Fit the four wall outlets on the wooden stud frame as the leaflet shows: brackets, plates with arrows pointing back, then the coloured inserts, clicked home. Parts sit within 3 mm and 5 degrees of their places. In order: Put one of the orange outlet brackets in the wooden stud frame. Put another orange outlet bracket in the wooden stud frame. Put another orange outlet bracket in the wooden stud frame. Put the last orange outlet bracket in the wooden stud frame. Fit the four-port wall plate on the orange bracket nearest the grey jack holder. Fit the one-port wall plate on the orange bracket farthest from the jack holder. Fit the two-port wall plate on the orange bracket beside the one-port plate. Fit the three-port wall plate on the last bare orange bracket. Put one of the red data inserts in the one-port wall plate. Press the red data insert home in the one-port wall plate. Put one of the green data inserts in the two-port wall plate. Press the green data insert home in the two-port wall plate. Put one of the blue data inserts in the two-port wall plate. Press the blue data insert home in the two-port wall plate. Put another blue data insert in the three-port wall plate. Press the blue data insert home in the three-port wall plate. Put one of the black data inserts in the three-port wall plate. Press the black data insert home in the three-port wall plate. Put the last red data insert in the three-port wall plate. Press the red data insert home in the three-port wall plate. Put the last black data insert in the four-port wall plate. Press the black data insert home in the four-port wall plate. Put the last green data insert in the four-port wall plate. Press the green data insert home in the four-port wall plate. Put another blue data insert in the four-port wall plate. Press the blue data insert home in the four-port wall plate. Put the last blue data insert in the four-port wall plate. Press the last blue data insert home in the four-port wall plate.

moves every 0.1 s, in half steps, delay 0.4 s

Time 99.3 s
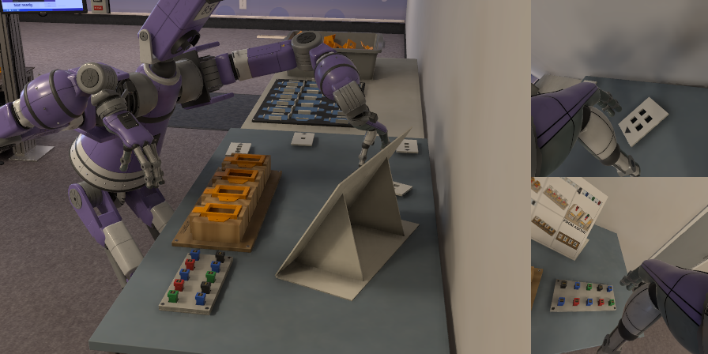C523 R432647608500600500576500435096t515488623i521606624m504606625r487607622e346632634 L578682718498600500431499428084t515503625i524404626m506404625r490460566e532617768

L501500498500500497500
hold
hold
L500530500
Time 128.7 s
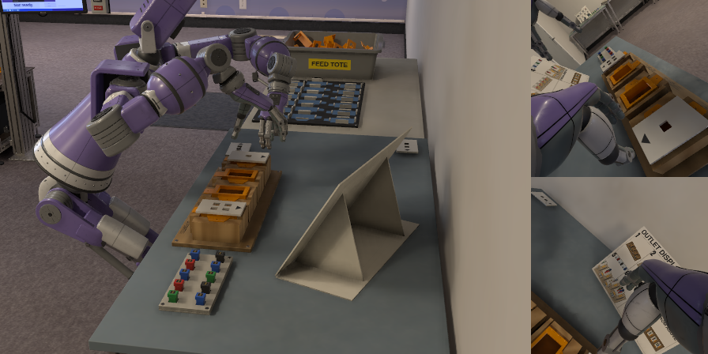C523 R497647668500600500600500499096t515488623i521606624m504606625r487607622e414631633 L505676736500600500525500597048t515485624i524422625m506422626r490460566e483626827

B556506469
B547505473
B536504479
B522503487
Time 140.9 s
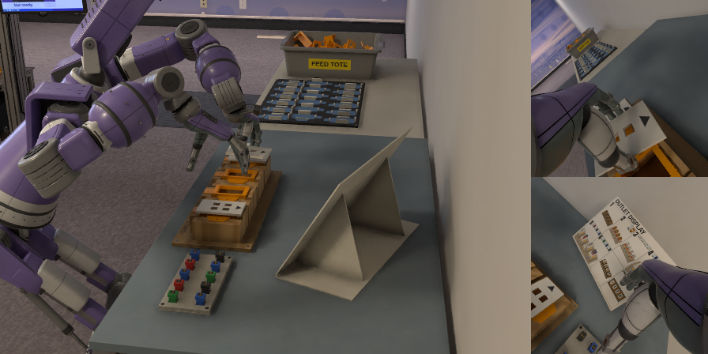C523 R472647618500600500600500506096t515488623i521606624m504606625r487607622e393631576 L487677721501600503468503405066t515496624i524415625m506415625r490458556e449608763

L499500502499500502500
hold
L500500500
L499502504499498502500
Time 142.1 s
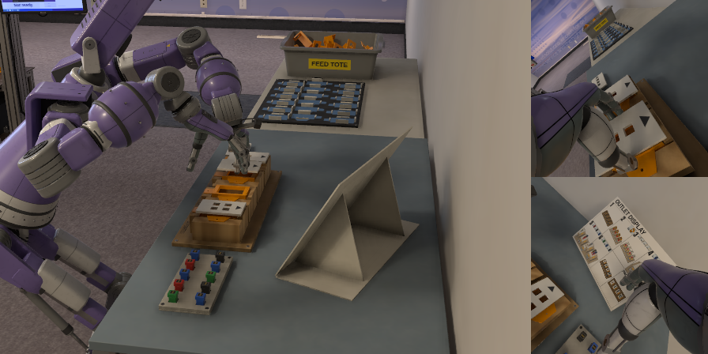C523 R472647618500600500600500506096t515488623i521606624m504606625r487607622e393631576 L482684713498600502484502401066t515496624i524415625m506415625r490458556e451611751

hold
Lt499490500r500499500
hold
Lt499493500i500504500m500503499
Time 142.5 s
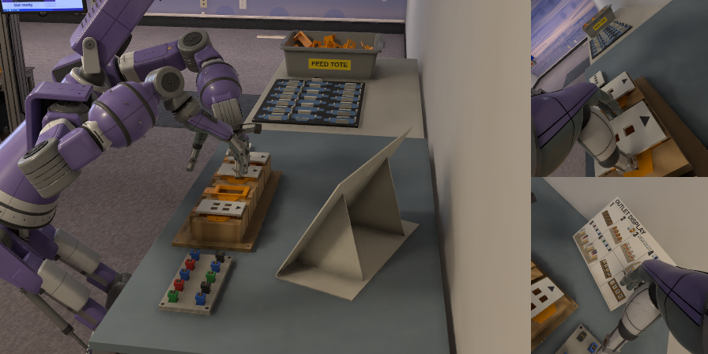C523 R472647618500600500600500506096t515488623i521606624m504606625r487607622e393631576 L482688713498600502484502401066t515496624i524415625m506415625r490458556e451613751

Lt500498500i500501500m500501500
Lt500501500i500499500m500499500r500501500
Lt500501500i500498500m500499500
Lt500502500i500498500m500498500
Lt500502500i500498500m500497500
Lt500505500i500493500m500493500r500500502
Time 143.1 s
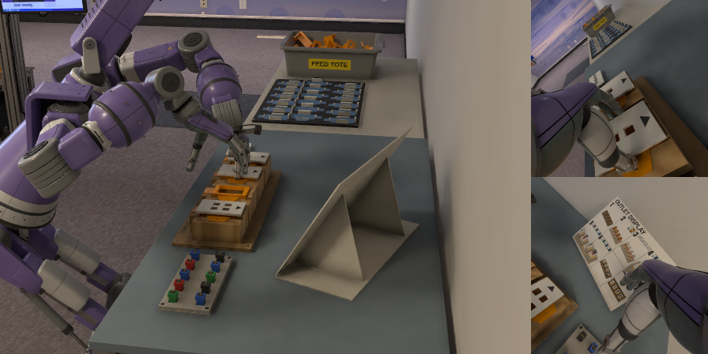C523 R472647618500600500600500506096t515488623i521606624m504606625r487607622e393631576 L482688713498600502484502401067t515496624i524415625m507415625r490457556e452613750

Lt500503500r500501505
Lt500501500r500501505
Lt500499500r500501506
L500498500498500499500r500501505
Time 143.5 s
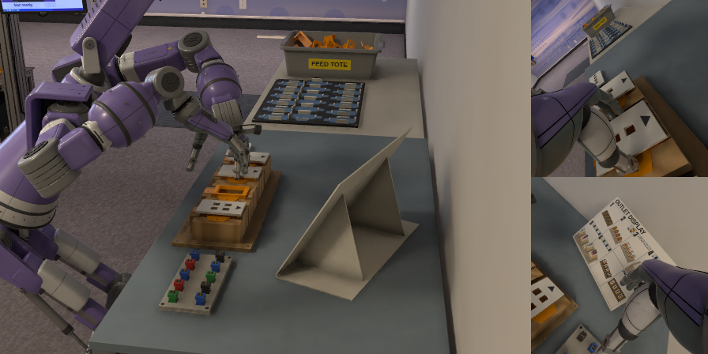C523 R472647618500600500600500506096t515488623i521606624m504606625r487607622e393631576 L482688713498600502484502401071t515499624i524413625m507412625r490458556e452613750

L500494497497502498500t500499500i499500500r500501504
L498486496497504498500t500498500r500500503
L498484496t500494501i499503500m500503500r500500501
L500484497t500498500i500502500m500502500
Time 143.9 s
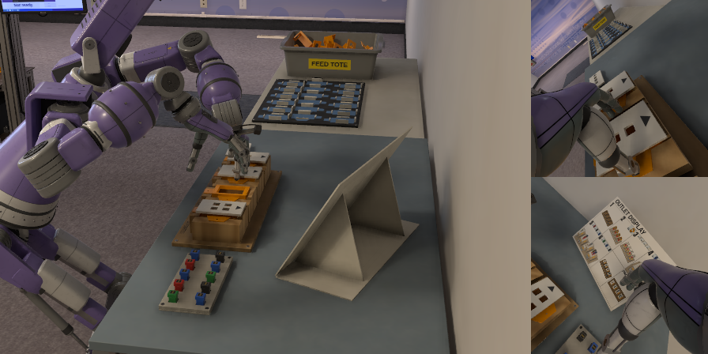C523 R472647618500600500600500506096t515488623i521606624m504606625r487607622e393631576 L482688713498600502484502401080t515501624i524406625m507406625r490459561e452613750

L501490498t500495500i500502500m500502500
L500494500t500501500i501500500
hold
Lt500497500i500503500m500503500
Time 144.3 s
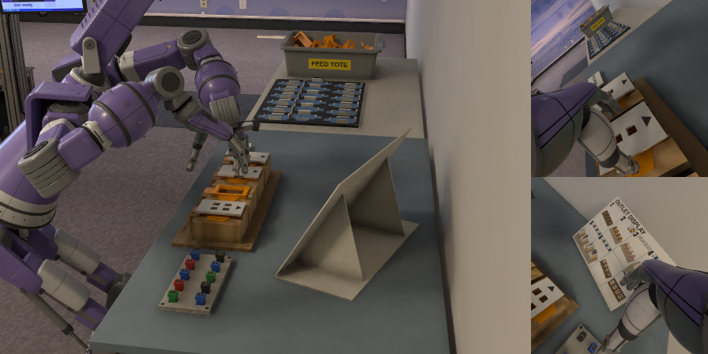C523 R472647618500600500600500506096t515488623i521606624m504606625r487607622e393631576 L482686713500600500483500402077t515499624i523407625m507407625r490460566e451612752

Lt500490500i500509500m500508500
Lt500489500i500512500m500512500
Lt500499500i500501500m500501500
Lt500495500i500503500m500503500r500500499
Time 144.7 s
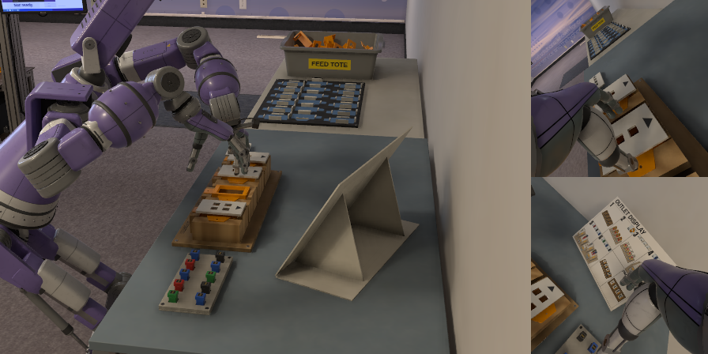C523 R472647618500600500600500506096t515488623i521606624m504606625r487607622e393631576 L482684713500600500483500402074t515497625i524409625m507409625r490460566e451611752

Lt500497500i500504500m500504500r500500501
Lt500497500i500505500m500505500r500500501
Lt500499500i500501500m500501500
L500502500t500494499i499503499m500503499r500500498
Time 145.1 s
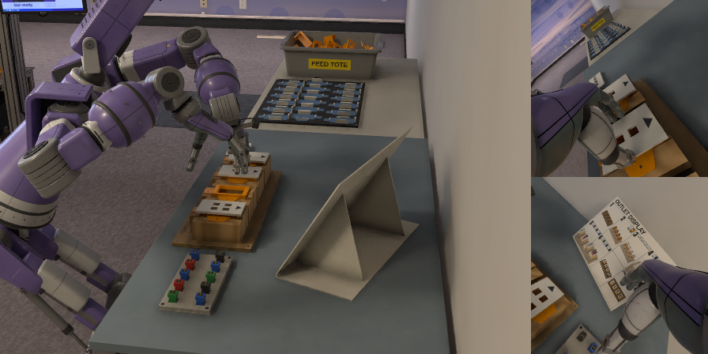C523 R472647618500600500600500506096t515488623i521606624m504606625r487607622e393631576 L482684713500600500483500402055t515488625i524418625m507418625r490460566e451611752

L500506500t500499500i500501500m500501500r500500499
L500512500t500495500i500503500m500504500r500500499
L500516500t500502500i500499500m500499500r500500501
L500516500i500499500m500499500
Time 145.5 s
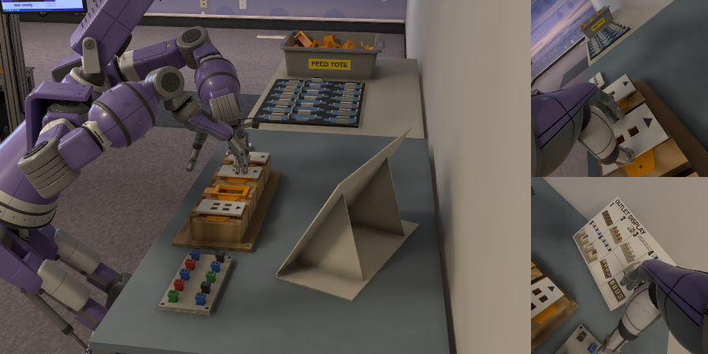C523 R472647618500600500600500506096t515488623i521606624m504606625r487607622e393631576 L482684713500600500483500402050t515486625i524421625m507421625r490460566e451611752

hold
L500514500t500503501
Li500498501m500498501
hold
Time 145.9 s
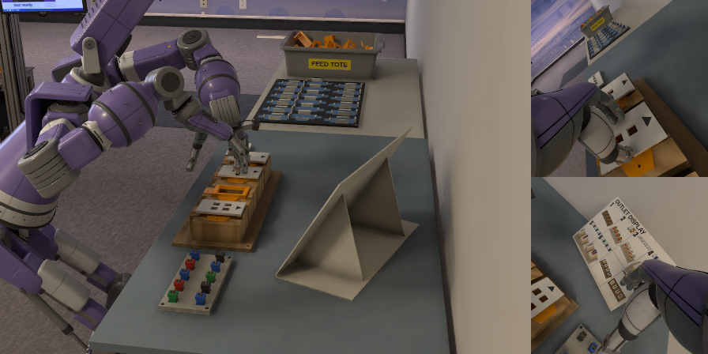C523 R472647618500600500600500506096t515488623i521606624m504606625r487607622e393631576 L482686712500600500483500402045t515483624i524423625m506423625r490460565e451612751

L500510500
L500492500t500504500i500497500m500497501e496488499
L500468500t500505500
L500448500t500502500m500499500
L497444500500500500500t500499500i500501500m500501500
L499464502
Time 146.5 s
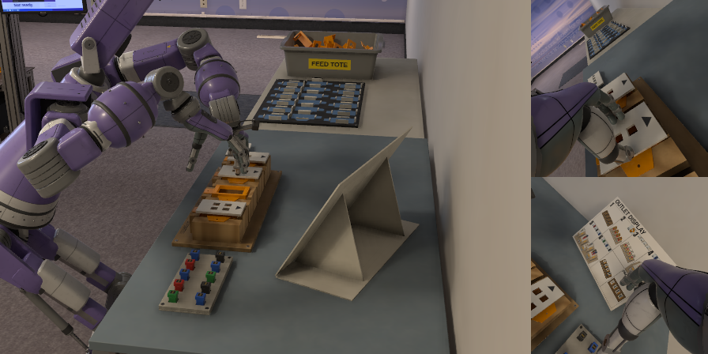C523 R472647618500600500600500506096t515488623i521606624m504606625r487607622e393631576 L482686712500600500483500402045t515483625i523423626m506422625r490460566e451612752

hold
Lt500499500
hold
L499502507500504500500t500502500i500497500m500497500
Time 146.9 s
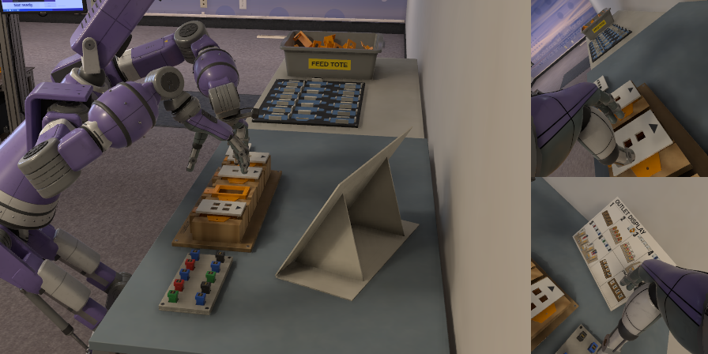C523 R472647618500600500600500506096t515488623i521606624m504606625r487607622e393631576 L481676713500600500483500402050t515486625i523421625m506421626r490460566e450607752

L498504552500526500500t500508500i500491500m500492500
L497506602500550500500t500514500i500486500m500487500e473476616
L495508633500564500500t500515500i500486500m500486500e454478652
L492510633500568500500e438488657
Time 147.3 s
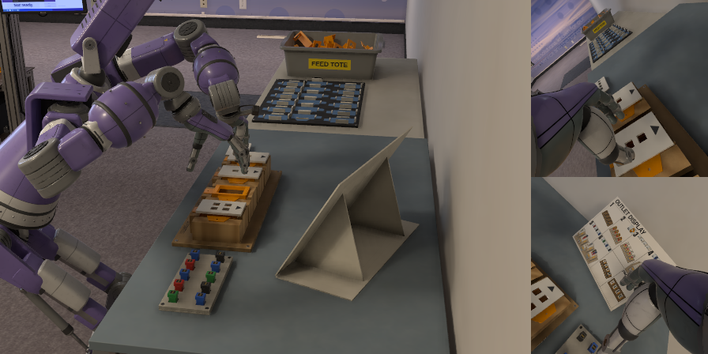C523 R472647618500600500600500506096t515488623i521606624m504606625r487607622e393631576 L481676713500600500482500402049t515485625i523422625m506421626r490460566e449606753

L492510631500568500500e422522670
L492510626499566502500e405556672
L493510629500566500500e382578667
L492510633500568500500e357588650
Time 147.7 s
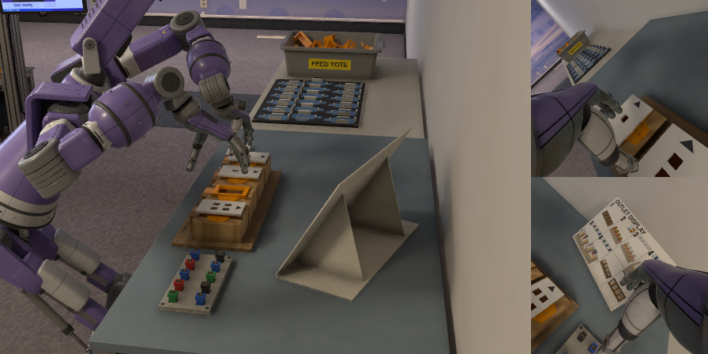C523 R472647618500600500600500506096t515488623i521606624m504606625r487607622e393631576 L481677733500600500449500414079t515500625i524406626m506407626r490460566e444603772

L492510633500566500500
L493510635500566500500
L494510630501566498500
L492512626501564498500
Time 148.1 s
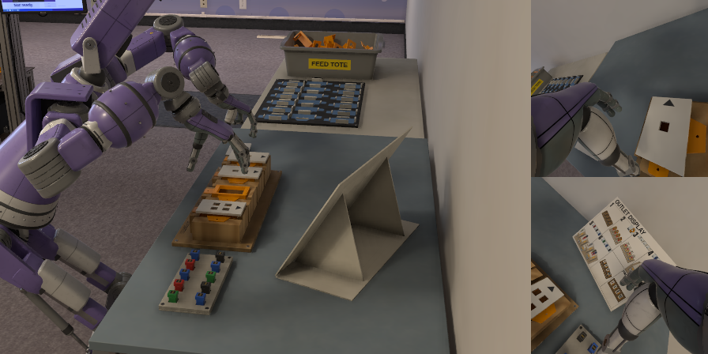C523 R472647618500600500600500506096t515488623i521606624m504606625r487607622e393631576 L480679759500600500415500447083t515503625i523404626m506404626r490460566e425612806

L494524602500550500500
L498538574500536500500
L500532538501520498500
hold
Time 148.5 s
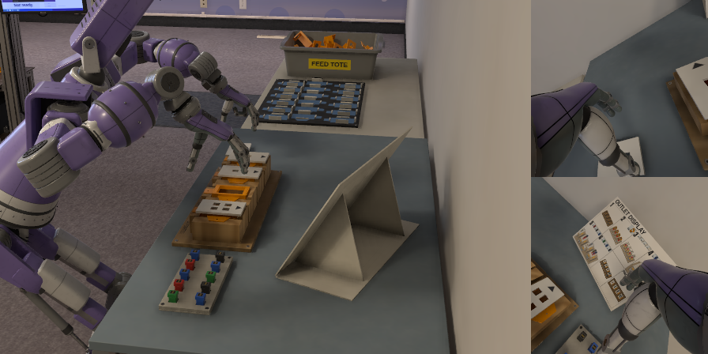C523 R472647618500600500600500506096t515488623i521606624m504606625r487607622e393631576 L478681785500600500400500491083t515503625i523404626m506404626r490460566e395627826

L499502502
hold
L500504500
L500528500
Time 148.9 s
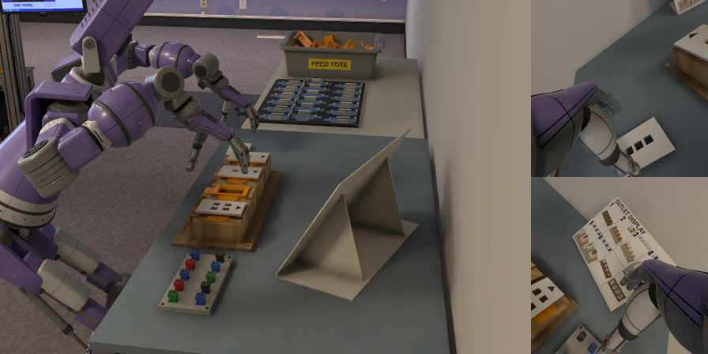C523 R472647618500600500600500506096t515488623i521606624m504606625r487607622e393631576 L478687799500600500401500513083t515503625i523404626m506404626r490460566e384633828

L498558499
L498572499
L500568500500498500500
L500552500
